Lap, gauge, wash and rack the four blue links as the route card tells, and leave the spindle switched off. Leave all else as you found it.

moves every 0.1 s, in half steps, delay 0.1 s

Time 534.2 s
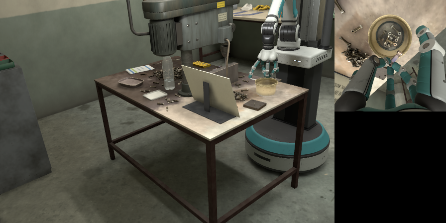C525 R625650664500600500534500406007t500489646i589471645m507509646r494509646l411471645e672535738

R503506514500542500500t499512493m493490493r506492494
R505512521498566501500t499512492m492489492r506491493
R508516529498586501500t499513492r506491494
R508518531500596500500t499513492
R508518531499598498500t499512492
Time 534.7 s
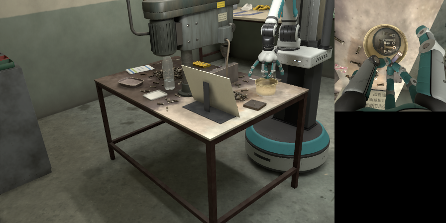C525 R626653669500600500478500402006t500489646i589471645m507509646r494509646l411471645e672534740

R508520529501594497500
R508522529509584497500
R511532526524558490500
R512542523535532480500
R511546520537512477500
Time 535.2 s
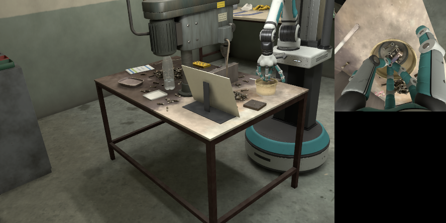C525 R629661676507599511419513442006t500489645i589471645m506509646r493509646l411471645e670536738

R510546516530502477500t499512493m493489492
R507540515521500480500
R505534513513502483500
R503528509506502487500
R504522505504500492500
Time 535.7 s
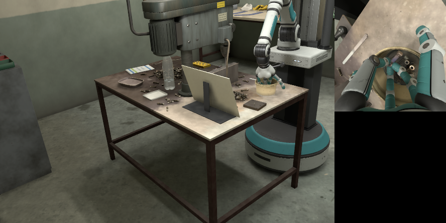C525 R632672680526591532422540451006t500489646i589471645m506509646r493509646l411471645e659546723

R503514501506498500500
R502508499508496506500m493491494r507490493
R502508499506490504500
R501506502503486501500
R501504504503496501500
